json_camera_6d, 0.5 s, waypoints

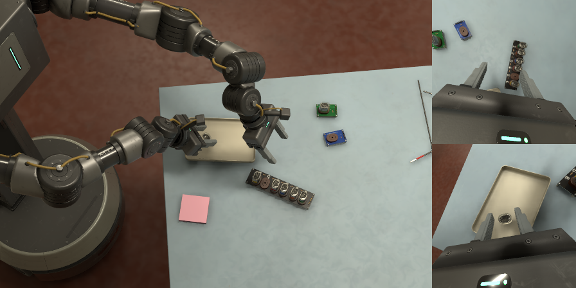R -25 -25 1936, 58 0 82, 53 76 -37, 45. L 163 9 1815, 48 57 67, -42 82 -39, 70. Camera 1783, -1 -43 -90
{"right": {"position": [-0.025, -0.025, 1.936], "rotation": [0.622, -0.648, -0.440, 0.529, 0.762, -0.373], "gripper": 0.045}, "left": {"position": [0.163, 0.009, 1.815], "rotation": [0.768, 0.095, -0.633, -0.423, 0.818, -0.390], "gripper": 0.070}}

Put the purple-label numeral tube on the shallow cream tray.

{"right": {"position": [-0.027, -0.058, 1.866], "rotation": [0.622, -0.648, -0.440, 0.530, 0.762, -0.373], "gripper": 0.045}, "left": {"position": [0.163, 0.008, 1.815], "rotation": [0.768, 0.093, -0.634, -0.422, 0.818, -0.391], "gripper": 0.070}}
